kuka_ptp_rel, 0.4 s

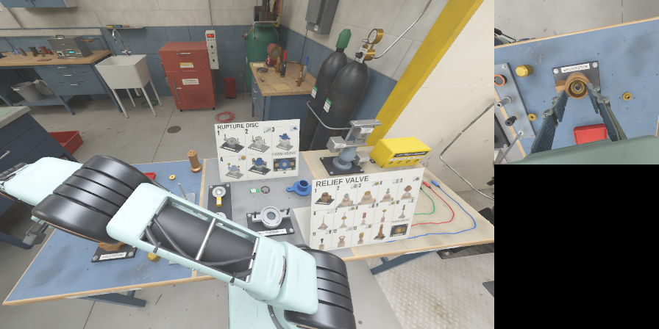R joints -71 56 -8 57 7 67 58, 285 600 1004, 0 0 -100, -10 99 0, 48. Torso joints 438. Base. Camera 0 126 1576, 69 -8 -72, -11 -99 0

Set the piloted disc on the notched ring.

PTP_REL {A1 2.69, A2 -11.37, A3 1.14, A4 19.50, A5 -1.53, A6 -8.32, A7 -9.15}
GRIP(42.0)
